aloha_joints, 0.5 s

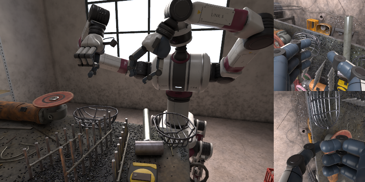R joints 156 58 100 103 95 103 -134, 661 -316 168, 42 0 -91, 91 0 42, 0, tips 0 0 145, 23 11 109, 0 12 108, -23 11 109. L joints 162 9 84 75 -52 -69 -21, 663 -121 167, 13 -48 -87, -1 87 -49, 30, tips 0 24 145, 23 -23 147, 0 -23 146, -23 -23 147. Torso joints 18. Camera 1177 22 266, -92 -28 -28, -28 96 -1
[2.827, 0.162, 1.461, 1.313, -0.908, -1.200, -0.375, 0.23, 0.000, 0.024, 0.145, 0.023, -0.023, 0.147, 0.000, -0.023, 0.146, -0.023, -0.023, 0.147, 2.715, 1.013, 1.754, 1.802, 1.663, 1.799, -2.337, 0.00, 0.000, 0.000, 0.145, 0.023, 0.011, 0.109, 0.000, 0.012, 0.108, -0.023, 0.011, 0.109, 0.018]

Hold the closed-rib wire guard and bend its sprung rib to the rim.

done
